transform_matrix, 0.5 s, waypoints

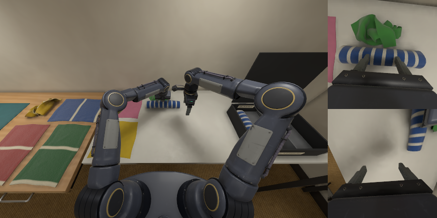R 516 -143 172, 0 0 -100, 100 1 0, 95. L 675 9 72, 34 0 -94, 0 -100 0, 75. Base. Head 0 49. Camera 51 -1 686, 66 0 -75, 0 -100 0
right matrix: -0.005 1.000 0.003 0.516 1.000 0.005 0.002 -0.143 0.002 0.003 -1.000 0.172; gripper: 0.095
left matrix: 0.940 0.004 0.342 0.675 0.003 -1.000 0.004 0.009 0.342 -0.002 -0.940 0.072; gripper: 0.075
base: 0.000 0.000 0.000
head: 0.001 0.851

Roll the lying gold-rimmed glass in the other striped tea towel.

right matrix: -0.005 1.000 0.003 0.516 1.000 0.005 0.001 -0.143 0.001 0.003 -1.000 0.172
left matrix: 0.940 0.005 0.342 0.679 0.004 -1.000 0.004 0.009 0.342 -0.003 -0.940 0.074
head: -0.002 0.850
